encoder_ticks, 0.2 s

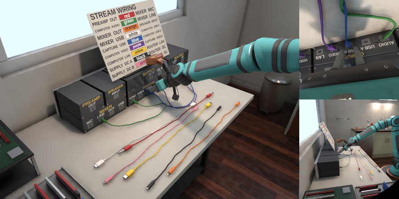R joints 11 12 110 43 11 -50, 880 -121 58, 77 -1 -64, 0 100 0, 29. Camera 201 656 677, 56 -62 -56, -74 -67 0
2168,2180,3300,2541,2176,1484,29

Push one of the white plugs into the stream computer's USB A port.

2162,2154,3303,2319,2185,1737,32
